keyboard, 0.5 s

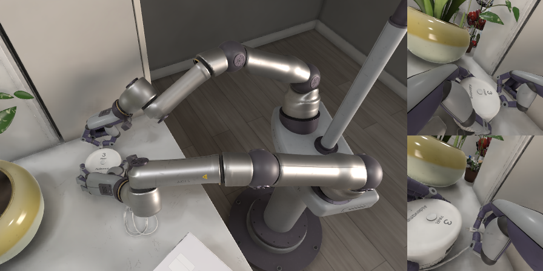R -306 827 585, -12 97 -22, -99 -11 9, 0, tips 17 40 113, 24 61 114, 5 32 78, -11 28 70. L -274 807 496, -17 57 80, 98 -1 22, 104, tips 15 9 136, 28 -114 137, 6 -110 139, -17 -109 135. Camera 852, 3 79 61, 100 -3 0

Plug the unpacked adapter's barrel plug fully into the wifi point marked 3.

R> d2 f1 s16 k1 e1 L> x15 ring 1 1 0
